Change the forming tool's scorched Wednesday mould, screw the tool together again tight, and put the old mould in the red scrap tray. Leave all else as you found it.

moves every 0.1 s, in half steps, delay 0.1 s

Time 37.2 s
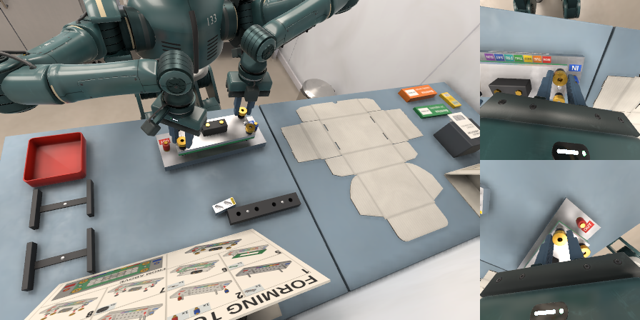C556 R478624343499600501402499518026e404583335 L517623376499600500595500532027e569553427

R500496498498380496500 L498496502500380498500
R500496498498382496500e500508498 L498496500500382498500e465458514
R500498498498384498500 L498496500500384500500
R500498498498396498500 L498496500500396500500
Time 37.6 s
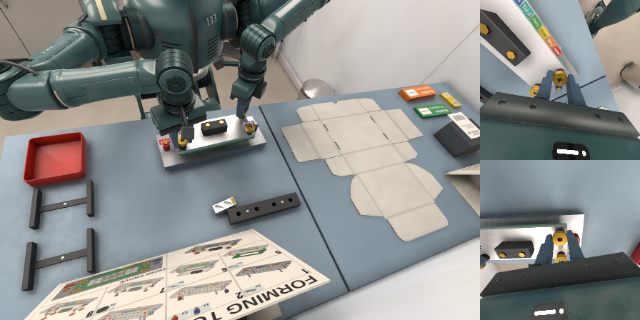C556 R478623343499600500424500435026e404586335 L517623376500600500535500594027e563545430

R500498500498414498500 L498498500500416500500
R500498500500450498500 L500498500500450500500
R500498500500482500500
hold
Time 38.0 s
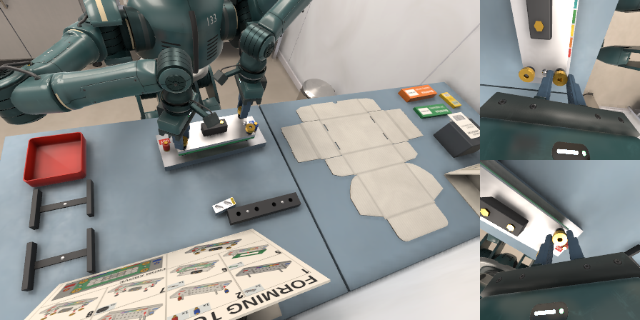C556 R478623343500600500475500403026e405588334 L517622376500600500475500597027e558540432

R500500500
R500500500
R500496500 L500494500
R500492500500504500500 L500490500500502500500
R500486500500522500500 L500482498500516500500
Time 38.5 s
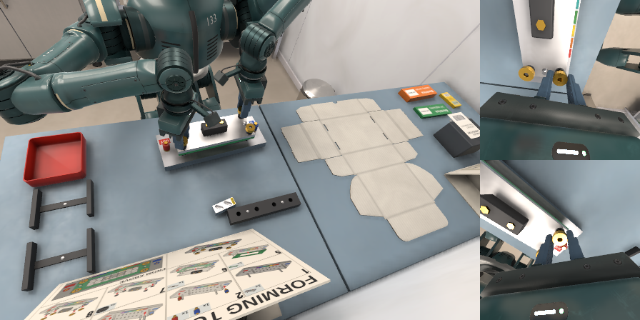C556 R478622343500600500476500403026e405588334 L517622376500600500474500596027e558540432

R500482498500544500500e496476504 L503476492500532500500
R497480490500566502500e489458509 L510480479500548500500
R492482479502580502500e485464510 L514488466500558500500
R486490467502588500500e481480508 L521496451500562500500
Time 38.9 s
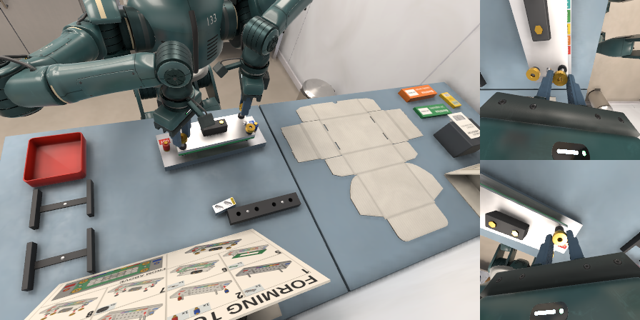C556 R477619342499600500448499414026e404582335 L518617374500600500496500600027e560541431

R483496458502590500500 L527500440500562500500
R480500450500588500500 L529502436500562500500
R477502442500588502500 L528500432500564500500
R477508442500588502500 L530500430500564500500
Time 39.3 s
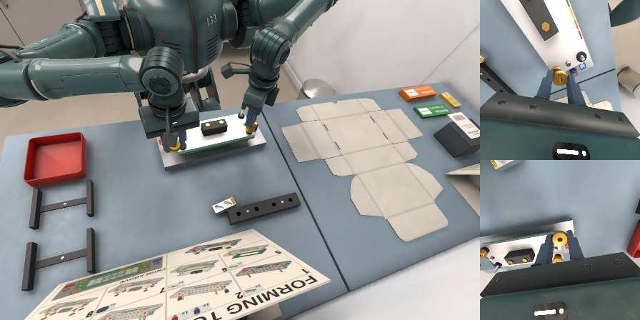C556 R474618333500600500407500464026e400580337 L523617362500600500541500591027e563549424

R478518446500588500500 L530504432500564500500
R483530456500590500500e484504504 L529512434498564500500e491534459
R486540465502590500500e488506501 L527522438498564500500
R491550477502590502500e492514499 L522536449500564500500
